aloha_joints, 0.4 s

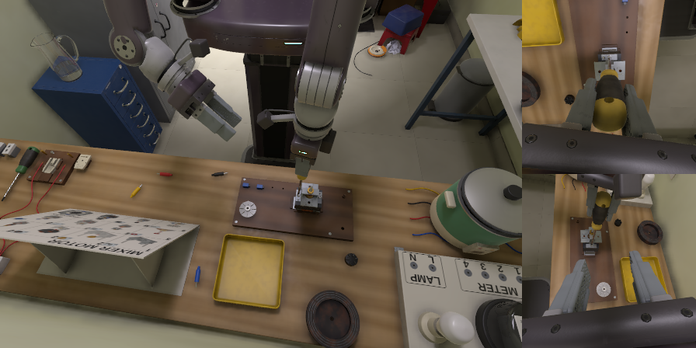R joints 3 -6 69 93 86 50 1, 399 -38 324, 25 75 -62, 92 1 38, 50. L joints -10 24 33 98 -1 24 88, 420 124 241, 1 0 -100, -97 23 -1, 33. Torso joints 874. Base. Camera 739 89 738, -49 -10 -87, -14 99 -4
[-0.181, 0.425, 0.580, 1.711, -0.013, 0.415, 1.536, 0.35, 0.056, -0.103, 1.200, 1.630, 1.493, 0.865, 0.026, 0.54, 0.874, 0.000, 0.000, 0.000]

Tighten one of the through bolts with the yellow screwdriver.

[-0.177, 0.437, 0.587, 1.704, 0.001, 0.401, 1.986, 0.00, 0.057, -0.102, 1.199, 1.629, 1.492, 0.865, 0.026, 0.54, 0.874, 0.000, 0.000, 0.000]
